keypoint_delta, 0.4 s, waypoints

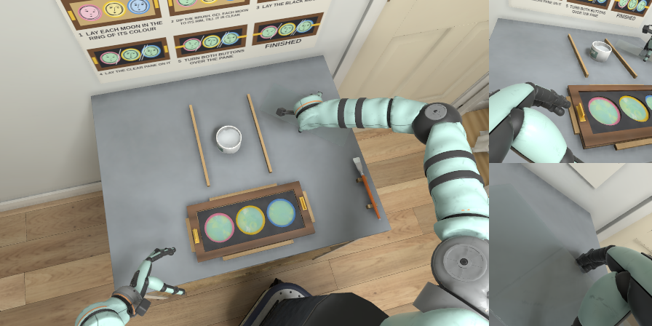R 255 975 539, 5 100 -1, 42 -1 91, 81, tips 13 -20 98, 18 98 100, 4 98 100. L -102 868 69, 80 59 11, 32 -27 -91, 81, tips 13 10 103, 18 -89 104, 3 -89 106. Base. Camera 980, 6 93 36, 100 -6 0

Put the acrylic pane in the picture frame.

R524501509477499514520500476t500502501i499491504m500495502 L500500500t500499501i500500500m500501500 B500500500
